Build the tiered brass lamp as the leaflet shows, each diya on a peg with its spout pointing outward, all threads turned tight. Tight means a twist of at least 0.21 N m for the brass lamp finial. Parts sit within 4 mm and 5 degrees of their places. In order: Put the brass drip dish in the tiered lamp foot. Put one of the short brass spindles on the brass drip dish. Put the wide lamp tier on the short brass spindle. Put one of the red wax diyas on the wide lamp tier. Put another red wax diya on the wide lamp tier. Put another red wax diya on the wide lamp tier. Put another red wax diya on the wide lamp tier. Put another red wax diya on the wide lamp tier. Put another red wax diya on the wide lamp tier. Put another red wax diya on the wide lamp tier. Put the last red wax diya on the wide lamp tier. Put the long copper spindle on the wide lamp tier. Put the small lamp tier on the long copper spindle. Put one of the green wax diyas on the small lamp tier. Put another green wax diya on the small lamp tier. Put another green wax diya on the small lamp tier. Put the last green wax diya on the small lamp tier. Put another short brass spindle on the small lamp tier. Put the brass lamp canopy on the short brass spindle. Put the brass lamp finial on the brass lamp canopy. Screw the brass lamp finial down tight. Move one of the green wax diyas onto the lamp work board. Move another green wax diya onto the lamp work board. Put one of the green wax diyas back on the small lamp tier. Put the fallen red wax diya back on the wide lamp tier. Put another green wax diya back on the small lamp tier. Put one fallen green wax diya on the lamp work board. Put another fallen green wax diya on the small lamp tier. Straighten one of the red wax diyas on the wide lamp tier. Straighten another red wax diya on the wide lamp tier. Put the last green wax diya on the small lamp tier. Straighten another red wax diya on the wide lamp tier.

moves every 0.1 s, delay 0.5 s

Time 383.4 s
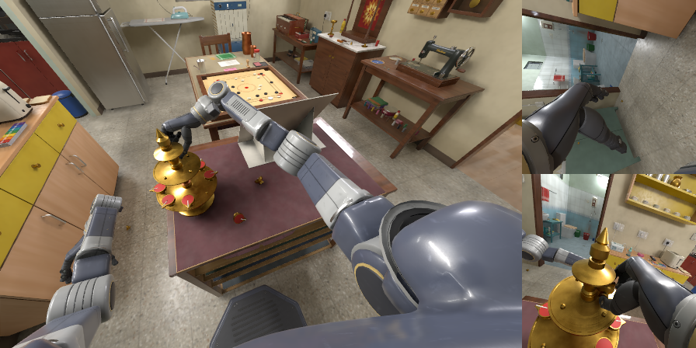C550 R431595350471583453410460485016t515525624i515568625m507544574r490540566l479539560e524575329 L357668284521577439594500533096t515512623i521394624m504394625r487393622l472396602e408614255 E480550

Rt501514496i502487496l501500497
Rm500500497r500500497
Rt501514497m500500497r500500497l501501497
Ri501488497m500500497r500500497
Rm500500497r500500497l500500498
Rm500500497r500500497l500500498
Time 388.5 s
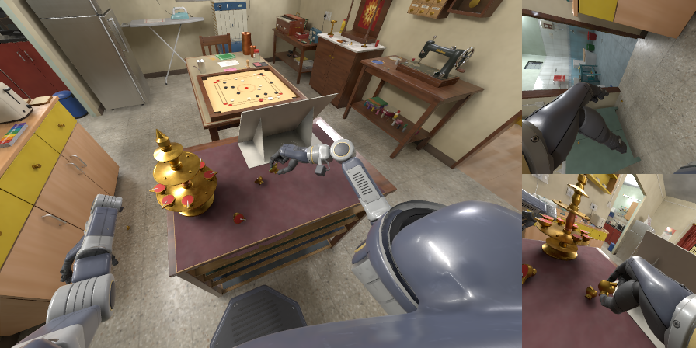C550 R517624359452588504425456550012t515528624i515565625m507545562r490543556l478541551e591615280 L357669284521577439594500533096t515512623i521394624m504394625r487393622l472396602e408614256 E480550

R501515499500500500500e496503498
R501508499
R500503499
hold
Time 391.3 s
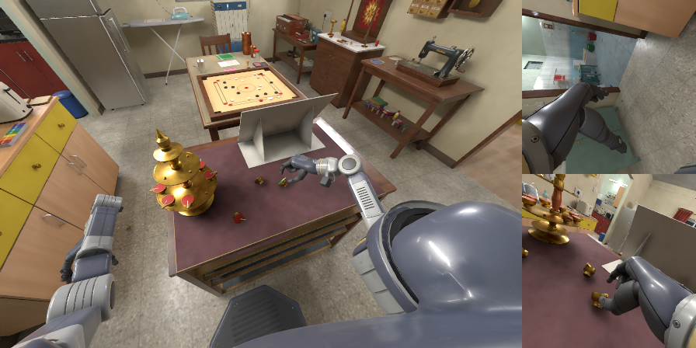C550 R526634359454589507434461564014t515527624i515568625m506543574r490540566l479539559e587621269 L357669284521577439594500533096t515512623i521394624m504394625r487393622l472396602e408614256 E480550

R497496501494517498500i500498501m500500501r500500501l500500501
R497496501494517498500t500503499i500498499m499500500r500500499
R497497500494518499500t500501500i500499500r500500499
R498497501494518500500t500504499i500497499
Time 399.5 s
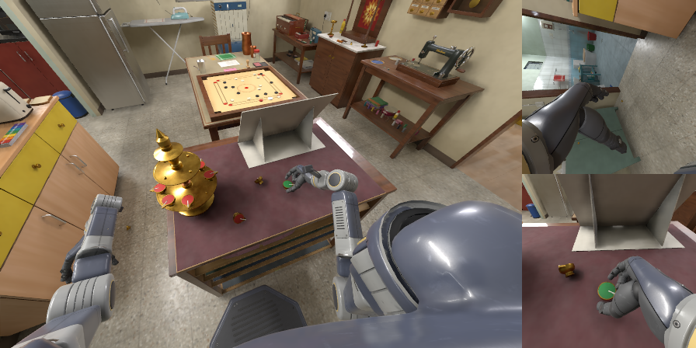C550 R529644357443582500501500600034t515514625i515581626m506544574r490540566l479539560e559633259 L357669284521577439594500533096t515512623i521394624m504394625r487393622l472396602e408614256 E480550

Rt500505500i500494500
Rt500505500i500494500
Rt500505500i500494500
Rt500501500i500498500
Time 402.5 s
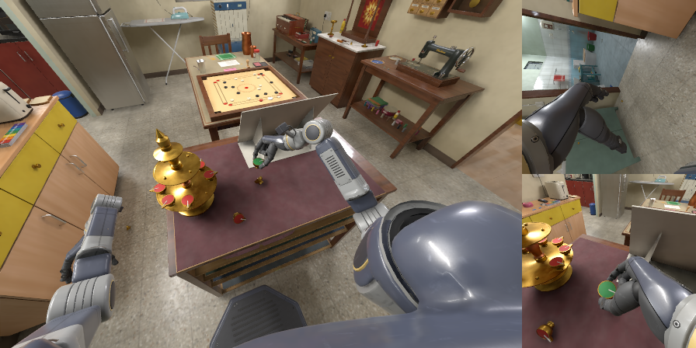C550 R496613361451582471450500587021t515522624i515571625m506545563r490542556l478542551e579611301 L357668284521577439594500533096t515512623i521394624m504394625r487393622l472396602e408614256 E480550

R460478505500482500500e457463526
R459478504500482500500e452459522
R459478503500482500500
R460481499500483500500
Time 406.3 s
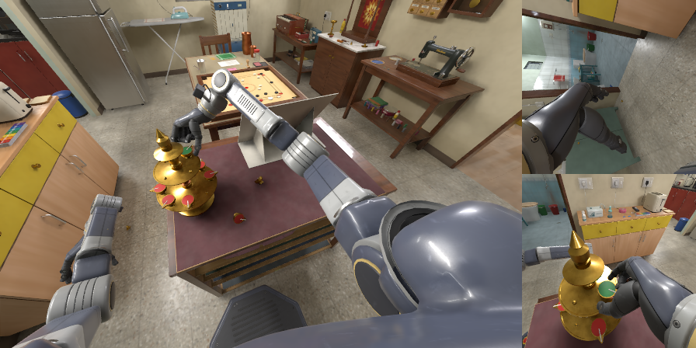C550 R441595354486582445403500524032t515514624i515579626m506544574r490541565l479539559e530577330 L357669284521577439594500533096t515512623i521394624m504394625r487393622l472396602e408614255 E480550

hold
R504488502e498489503
R508478507e499480505
R518476515503498499500
R530482518506495499500t500504500i500495500
R538492510509491499500t500512500i500488500
R540503497512489498500t500512500i500487500
R534513485514488498500t500511500i500487500
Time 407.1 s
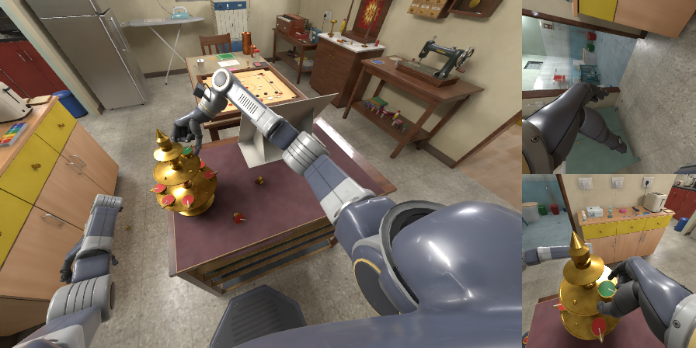C550 R441593355486582445403500524032t515514624i515579626m506544574r490540566l478539560e530576330 L357669284521577439594500533096t515512623i521394624m504394625r487393622l472396602e408614255 E480550

R526519478514488499500t500511500i500491500
R521523474514488499500t500510500i501493500e527523495
R519525472514487500500t500501499i500496499e526523493
R517527471514487501500t501505498i502490497m500500499r500500498l501500499e524526490
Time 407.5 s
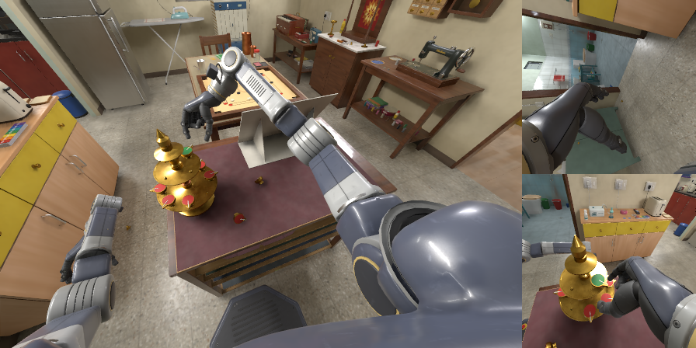C550 R453586361491587451401499517027t515518625i515575626m506544574r490540566l478539560e534570332 L357669284521577439594500533096t515512623i521394624m504394625r487393622l472396602e408614255 E480550

R516527470514488502500t500501499i500497499m499500500r500500499l501500500e523527488
R516527469514488502500t501507499i501494499m500500499r500500499l500500499
R516528468513488502500t501510498i501493498m500500497r500500497l500500497
R515529468513488503500t501511497i502491497
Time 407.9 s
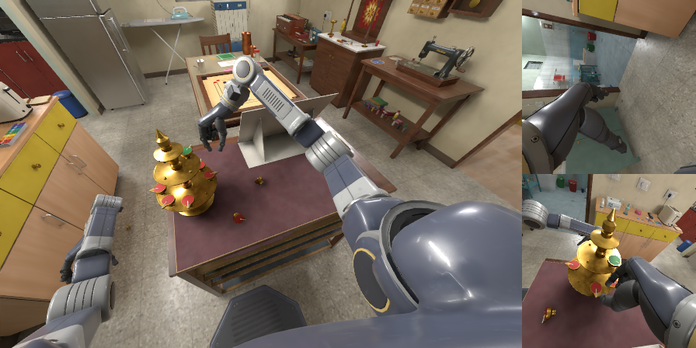C550 R465595354500595470400500499006t515532625i515562626m506544574r490540566l478539560e547579331 L357669284521577439594500533096t515512623i521394624m504394625r487393622l472396602e408614255 E480550

R515530468513488504500t499497502i499506502m500500501r500500501l500500501
R515531468513487505500t499495502i499507502l500500502e522529471
R514530468513487505500e522529467
R514530468512488506500m500500501l500500501e521530461
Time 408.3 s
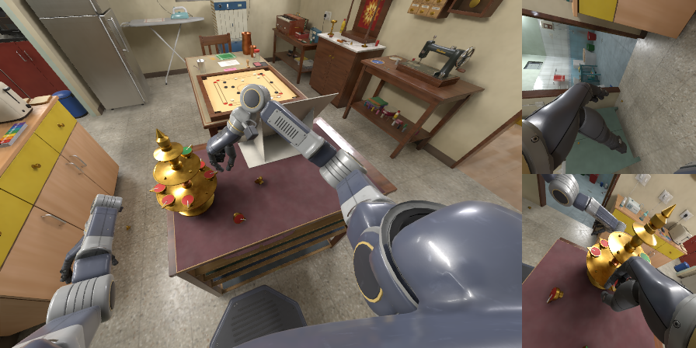C550 R473608340501600494402500478000t516536623i516554624m506544574r490540565l479539559e560594323 L357668284521577439594500533096t515512623i521394624m504394625r487393622l472396602e408614256 E480550

R514530469511489506500
R512524474509491505500
R508517481507493504500
R504509490504496502500
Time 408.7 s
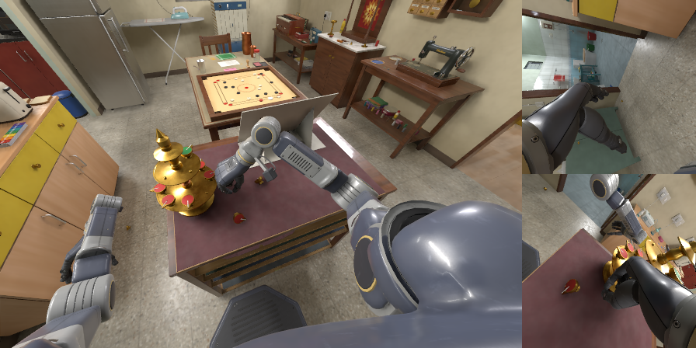C550 R478620329495599511407500463000t515537624i516556625m506544573r491540565l479539558e568604314 L357669284521577439594500533096t515512623i521394624m504394625r487393622l472396602e408614256 E480550

hold
R501500499
hold
R501501499
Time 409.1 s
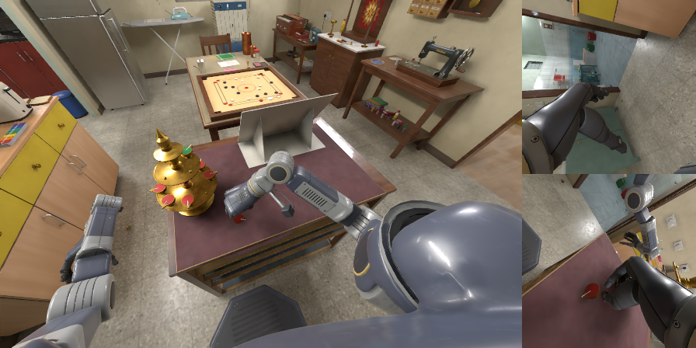C550 R483632317484595526414500448001t515535624i516558625m506544574r490540566l479539559e575617296 L357669284521577439594500533096t515512623i521394624m504394625r487393622l472396602e408614256 E480550

R500509500500501500500
R499516501500503500500
R498516502500503500500
R497511504500502500500
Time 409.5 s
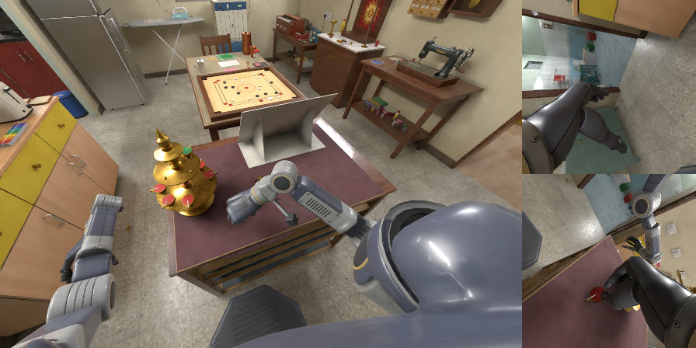C550 R483635315481594529416500445001t515535624i516558625m506544574r490540566l479539559e577619291 L357669284521577439594500533096t515512623i521394624m504394625r487393622l472396602e408614256 E480550

R496505506
R496500507
R496497507
R496496507
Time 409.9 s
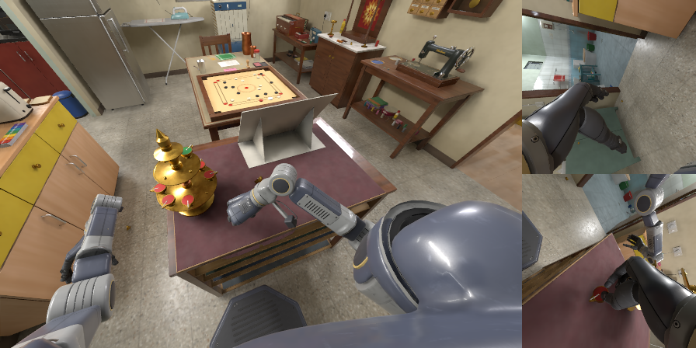C550 R483638315482594529415500447001t515535624i516558625m506544574r490540566l479539559e576621289 L357669284521577439594500533096t515512623i521394624m504394625r487393622l472396602e408614256 E480550

R496497508
R495498508
R495498507
R496498507
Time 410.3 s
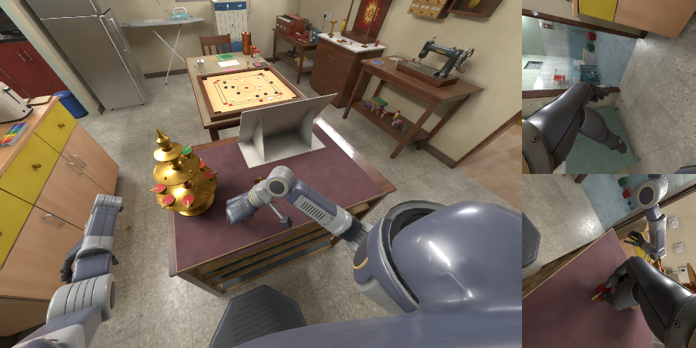C550 R481641318482594529414500448001t515535624i516558625m506544574r490540566l479539559e575621289 L357669284521577439594500533096t515512623i521394624m504394625r487393622l472396602e408614256 E480550

R496499507
R496499507
R496498507
R496498508
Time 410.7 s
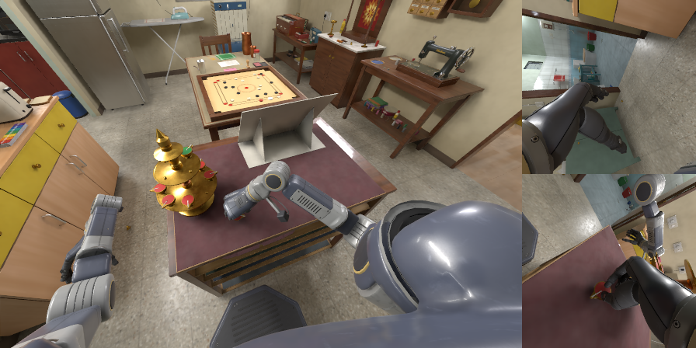C550 R479640322482594529414500448001t515535624i516558625m506544574r490540566l479539559e574619294 L357669284521577439594500533096t515512623i521394624m504394625r487393622l472396602e408614256 E480550

R496499507
R496498507
R496494506
R497490504
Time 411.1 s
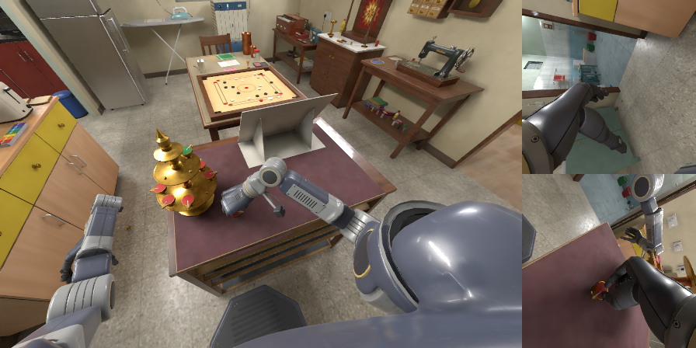C550 R477640325482594529414500448001t515535624i516558625m506544574r490540566l479539559e572618297 L357669284521577439594500533096t515512623i521394624m504394625r487393622l472396602e408614256 E480550

R499485502
R501481500
R501487499
R501495499
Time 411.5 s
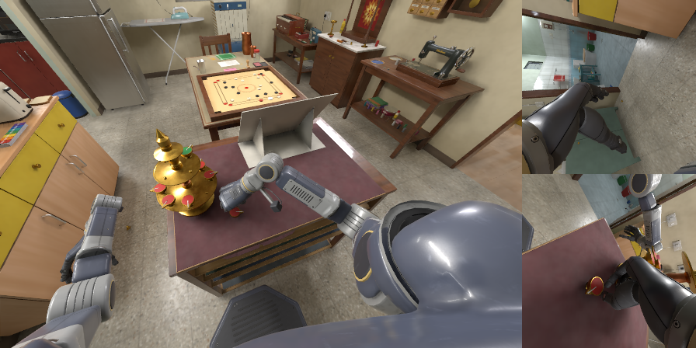C550 R475639329482594530414500448001t515535624i516558625m506544574r490540566l479539559e570616302 L357669284521577439594500533096t515512623i521394624m504394625r487393622l472396602e408614256 E480550

hold
hold
hold
hold
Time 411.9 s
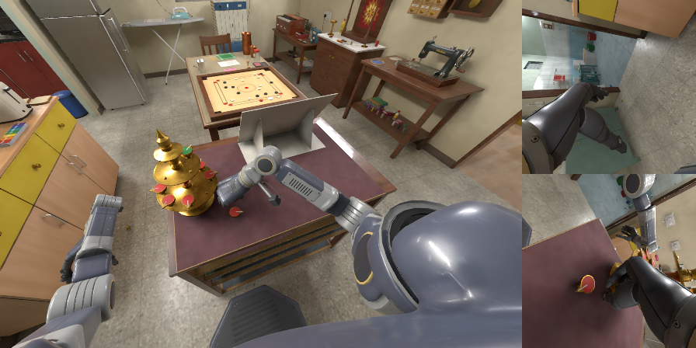C550 R474633330482594530414500448001t515535624i516558625m506544574r490540566l479539559e570613305 L357669284521577439594500533096t515512623i521394624m504394625r487393622l472396602e408614256 E480550

R500500499
hold
R500500500
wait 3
Re506492506
Re513481514
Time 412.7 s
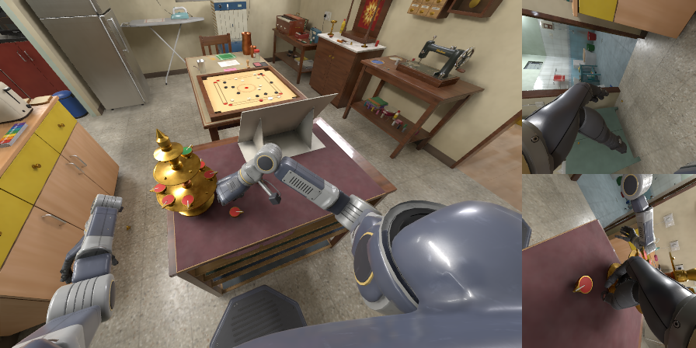C550 R474632330482594530414500448001t515535624i516558625m506544574r490540566l479539559e569613305 L357669284521577439594500533096t515512623i521394624m504394625r487393622l472396602e408614256 E480550

Re516474518
Re515471518
Re513469518
Re511467517
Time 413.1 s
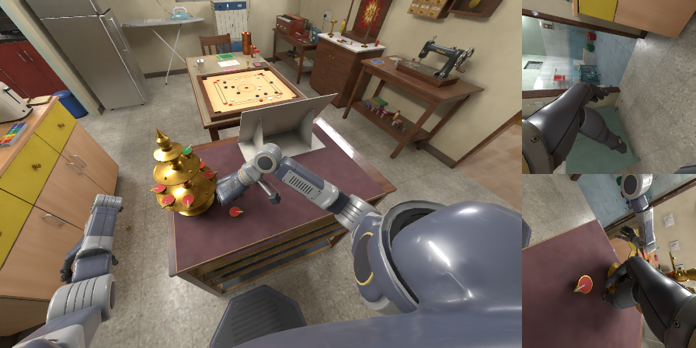C550 R474632330482594530414500448001t515535624i516558625m506544574r490540566l479539559e569613305 L357669284521577439594500533096t515512623i521394624m504394625r487393622l472396602e408614256 E480550

Re509466516
Re507468514
hold
hold
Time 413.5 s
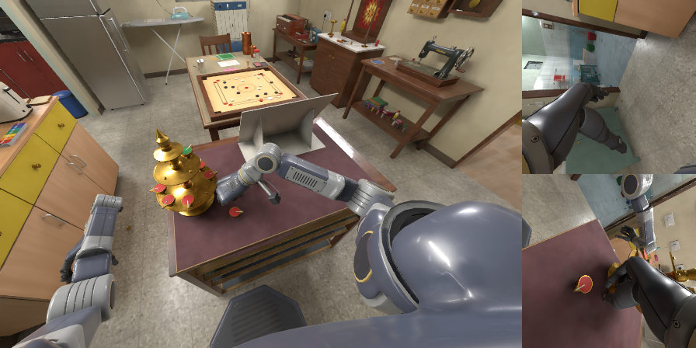C550 R474632330482594530414500448001t515535624i516558625m506544574r490540566l479539559e575603312 L357669284521577439594500533096t515512623i521394624m504394625r487393622l472396602e408614256 E480550

hold
R501500499499501500500t500499500
R501500498498504499500t500491500i499509500e499497502
R500500498497508498500t500482500i499518500
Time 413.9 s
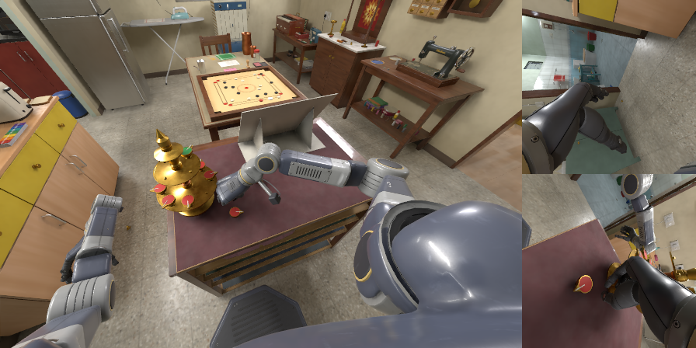C550 R474632330482594530414500448001t515535624i516558625m506544574r490540566l479539559e580589319 L357669284521577439594500533096t515512623i521394624m504394625r487393622l472396602e408614256 E480550

R500499498495512498500t500480500i499521500
R500499499493515497500
R501500499493517497500
R501500499493517498500t500497500
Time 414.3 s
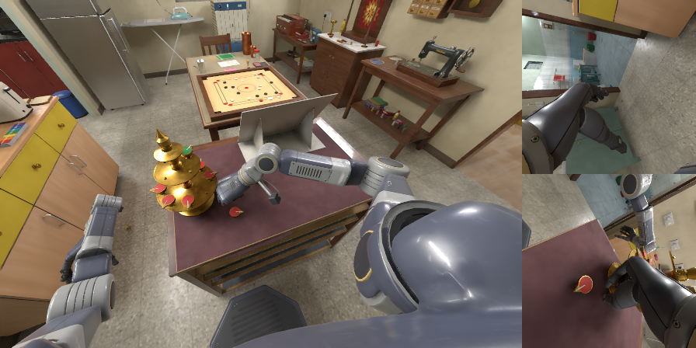C550 R474633330483594529414500450001t515535624i516558625m506544574r490540566l479539559e580588319 L357669284521577439594500533096t515512623i521394624m504394625r487393622l472396602e408614256 E480550

R501500498492517498500e497500502
R500500499492517499500
R501500499493516499500
R501500498492516500500
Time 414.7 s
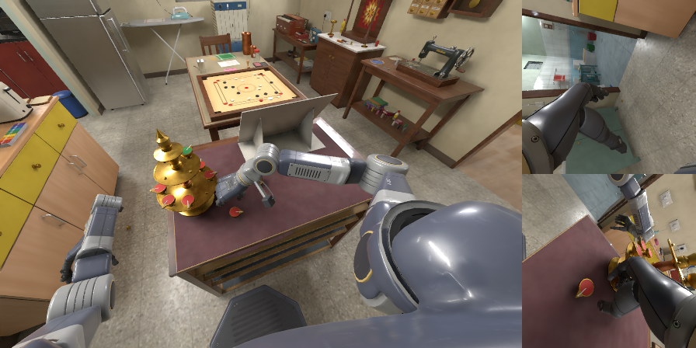C550 R474633330493597522404500470032t515515625i515580625m506544574r490540566l479539559e579586320 L357669284521577439594500533096t515512623i521394624m504394625r487393622l472396602e408614256 E480550

R501500498492517500500
R502500499492517500500
R502500499493516501500
R502500500493517502500e502506495
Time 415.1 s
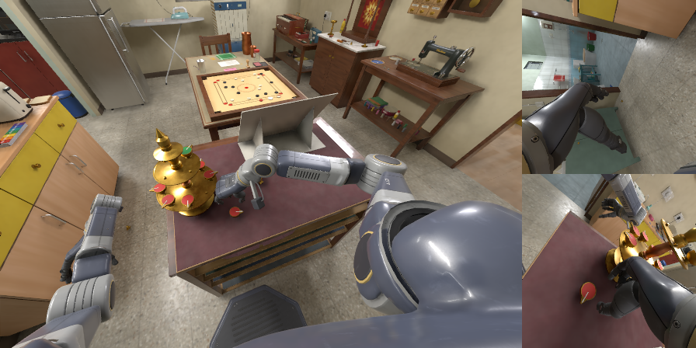C550 R475633329499599513400500492034t515513625i515580625m506544574r490540566l479539559e578587321 L357668284521577439594500533096t515512623i521394624m504394625r487393622l472396602e408614256 E480550

R502501499492517502500
R502501499492516503500
R502500499493516503500
R502500498494517503500
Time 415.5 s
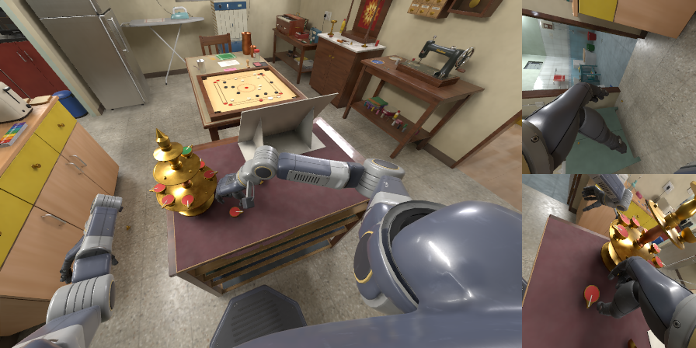C550 R475633328500600501402500517034t515513625i515580625m506544574r490540566l479539559e578590319 L357668284521577439594500533096t515512623i521394624m504394625r487393622l472396602e408614256 E480550

R503501498494517504500
R503501498493516504500
R503500499494516505500e503512489
R503500499494517505500
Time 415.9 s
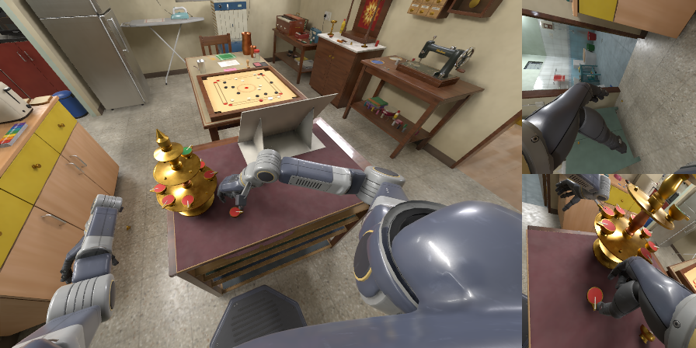C550 R476634328495599489409500541034t515513625i515580625m506544574r490540566l479539559e579594316 L357669284521577439594500533096t515512623i521394624m504394625r487393622l472396602e408614256 E480550

R503501498494517505500
R503501497495516506500
R503501497496516506500
R503501497496517506500
